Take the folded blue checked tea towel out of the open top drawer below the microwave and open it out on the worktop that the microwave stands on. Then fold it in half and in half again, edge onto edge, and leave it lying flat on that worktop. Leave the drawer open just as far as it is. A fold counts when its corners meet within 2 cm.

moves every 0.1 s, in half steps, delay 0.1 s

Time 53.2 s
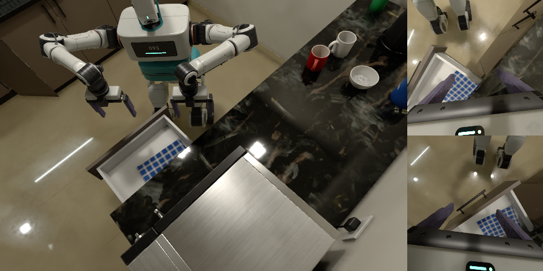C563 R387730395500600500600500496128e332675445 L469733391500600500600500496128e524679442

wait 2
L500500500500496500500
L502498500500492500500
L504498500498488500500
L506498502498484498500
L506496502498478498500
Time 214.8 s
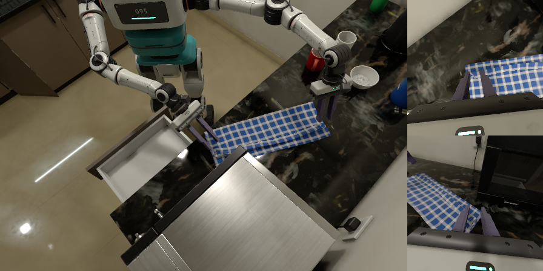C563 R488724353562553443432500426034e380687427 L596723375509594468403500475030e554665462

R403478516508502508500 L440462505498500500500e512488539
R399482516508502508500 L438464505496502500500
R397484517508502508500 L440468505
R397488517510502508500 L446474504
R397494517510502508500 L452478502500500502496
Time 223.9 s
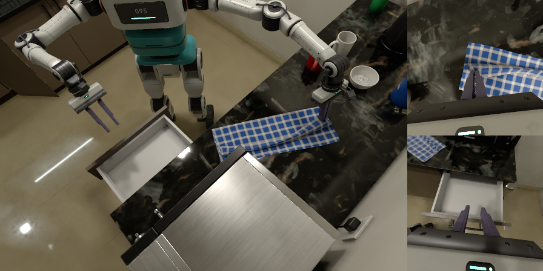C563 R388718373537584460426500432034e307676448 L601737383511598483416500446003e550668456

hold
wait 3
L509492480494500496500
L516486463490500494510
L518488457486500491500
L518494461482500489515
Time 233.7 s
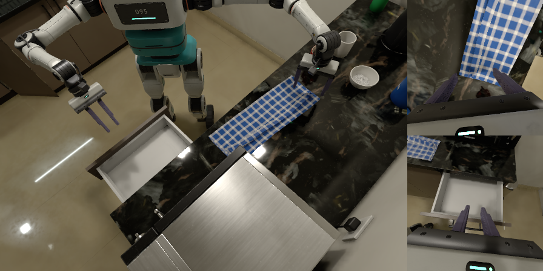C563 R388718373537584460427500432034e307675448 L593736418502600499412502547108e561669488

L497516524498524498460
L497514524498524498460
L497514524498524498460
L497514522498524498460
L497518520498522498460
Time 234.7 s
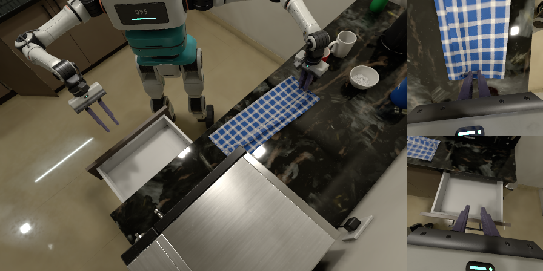C563 R388718373537584460426500432034e307676448 L592746428505600495433507574014e561672501

L504504496502498502500
L506504492502498502532
L506504492
L508504494500500500511
L510504490498500498500
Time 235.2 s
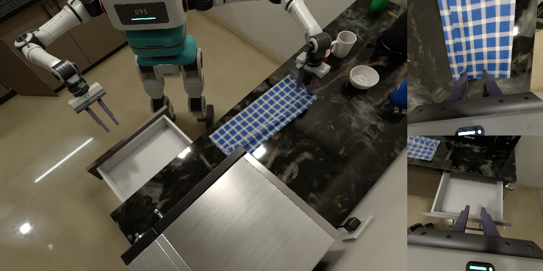C563 R388718373537584460426500432034e307676448 L593746426503600496432505574056e561671497

L510504490498500498500
L510504490500500500500
L510504492502500502500
L506504494
hold
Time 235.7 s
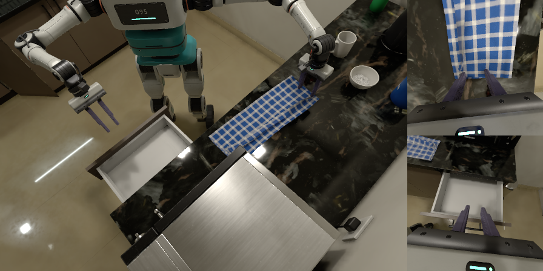C563 R388718373537584460426500432034e307676448 L595747424503600497433504574056e561671494

hold
L502504500
hold
L500502498504506504500
L498500496507514512500
L492498492503522516500
L485496485497528516500
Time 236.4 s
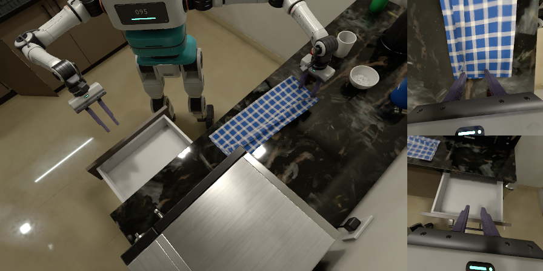C563 R388718373537584460426500432034e307676448 L595746423496600500438498579056e561671488

L479498481493528514500
L475498477493524512500
L471500475496516508500
L467500473498508504500
L465500472498504502500
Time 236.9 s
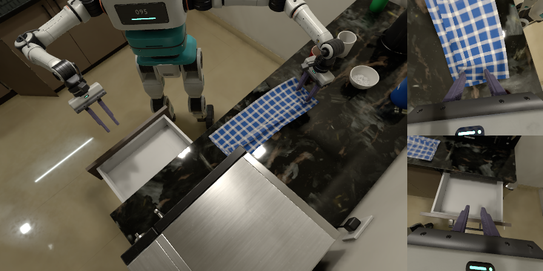C563 R388718373537584460426499432034e307676448 L588746417486599497457496590056e560670484

L463500470
L463498470500502502500e497494484
L463498470500504502500e497492482
L463500470498504502500e497496484
L465502470e499498482
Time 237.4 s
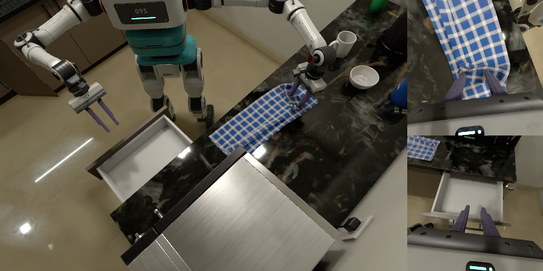C563 R388718373537584460426500432034e307675448 L578746409484599497460496591056e560669480

L465500470500502502500e497498480
L463500470500504502500e495498480
L473500479e497498486
hold
hold
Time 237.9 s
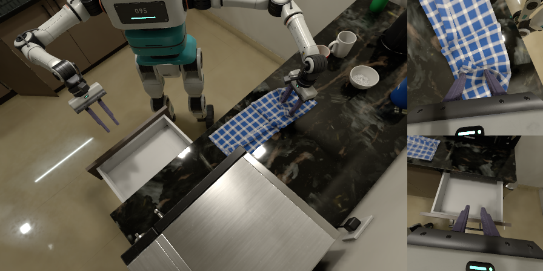C563 R388718373537584460426500432034e307675448 L569746402483599497462496592056e559669475

L500500500
hold
L502498502
L510494508
L517484517
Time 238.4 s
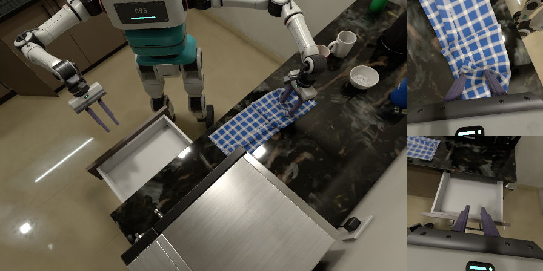C563 R388719373537584460426500432034e307675448 L570745403483598497462496592056e559669476

L517462521
L515446523500498500497
L509450522500492500500
L503462520500482500500
L497474514500472500500
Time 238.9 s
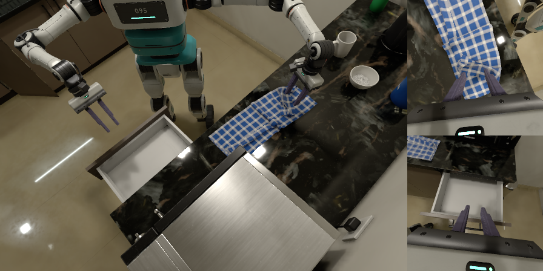C563 R388718373537584460426500432034e307675448 L573734409483598495455497589053e560668483

L498484510500466498500
L498488510502464498500
L498488510502462500500
L498488510500462500500e503510524
L496488510500462498497e501510524
